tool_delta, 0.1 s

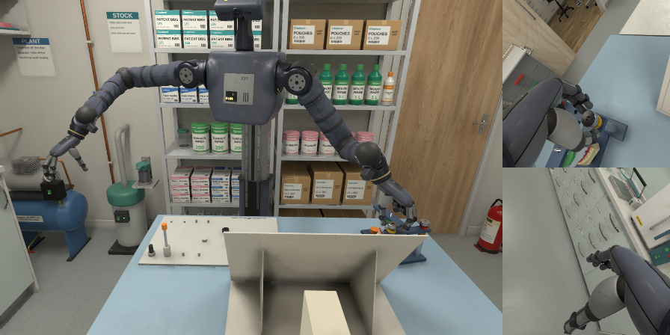R -676 430 1024, 0 100 0, -70 0 -71, 96, tips 15 -12 123, 21 106 124, 4 106 125, -13 107 122, -28 104 102. L 424 474 759, -1 100 -1, -87 0 50, 34, tips 15 -22 125, 24 -71 125, 6 -71 125, -10 -40 66, -22 -40 59. Base. Camera 615, 0 37 93, 100 -1 0

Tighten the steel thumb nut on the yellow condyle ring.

R500500500t500500500 L501501500500498474501t500501500i500500500m500500500r500500499l500500500 B500500500
